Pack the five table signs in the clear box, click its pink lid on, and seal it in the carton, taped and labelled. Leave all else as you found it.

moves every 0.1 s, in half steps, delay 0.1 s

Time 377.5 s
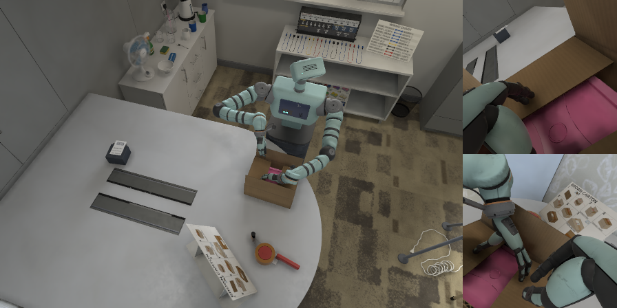C555 R544865508530594486471495405002t512528605i513550605m505537563e477847576 L555898481506597525597500475081t513522597i518400597m503399598e632863505

R585492559494480517500
R580502556494482515500e536476457
R567510545496486513500e535486459
R539524523497490508500e521510473
R512534500e505532489 L502500502
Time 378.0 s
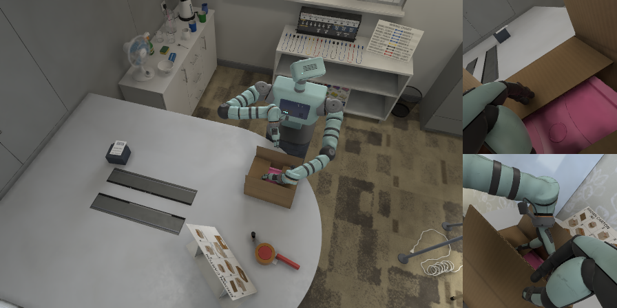C555 R564866522519597484487486402002t512528605i513550605m505537563e485838567 L555898481506597525597500475081t513522597i518400597m503398599e632863505

R496526484e500536498 Lt500498501
R489510477 Lm500502501
R491506475 Lm499502501
R493506477502500500500
R493508479i500502500
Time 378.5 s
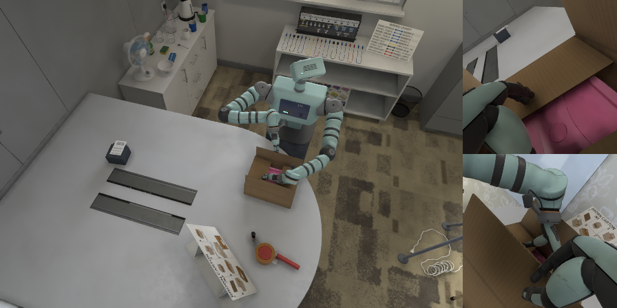C555 R562872516519597485488487402001t512528605i513548605m505537563e485846565 L555898481506597524597500475081t513522597i518400597m503399599e632863505

R491510477
R491514475 Lm500503501
R491516475502500500500i499505501
R491522475i499506502 Lm500503500
R490528473502500500500t501500500
